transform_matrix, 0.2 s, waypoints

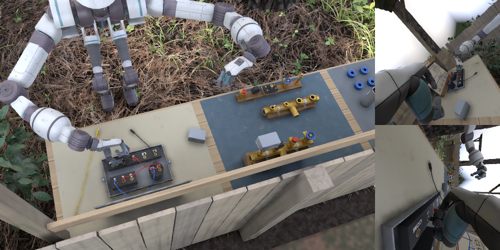R 903 -60 61, 72 36 -60, -43 90 3, 0, tips 25 43 133, 28 68 136, 9 56 79. L 744 487 291, 32 -38 -87, -35 80 -49, 13, tips 24 -35 133, 26 -81 135, 8 -54 93. Base. Camera 1549 -33 1701, -41 18 -89, 29 96 6
right matrix: -0.552 -0.428 0.716 0.903 -0.238 0.904 0.357 -0.060 -0.799 0.027 -0.601 0.061; gripper: 0.000; thumb: 0.025 0.043 0.133; index: 0.028 0.068 0.136; middle: 0.009 0.056 0.079
left matrix: -0.878 -0.351 0.325 0.744 -0.461 0.801 -0.383 0.487 -0.126 -0.486 -0.865 0.291; gripper: 0.013; thumb: 0.024 -0.035 0.133; index: 0.026 -0.081 0.135; middle: 0.008 -0.054 0.093
base: 0.000 0.000 0.000

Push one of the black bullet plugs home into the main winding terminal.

right matrix: -0.553 -0.428 0.715 0.903 -0.238 0.904 0.356 -0.060 -0.798 0.027 -0.602 0.057; gripper: 0.001; thumb: 0.025 0.047 0.132; index: 0.028 0.064 0.134
left matrix: -0.878 -0.351 0.324 0.744 -0.461 0.801 -0.382 0.487 -0.126 -0.485 -0.865 0.291; thumb: 0.024 -0.034 0.133; middle: 0.008 -0.054 0.092
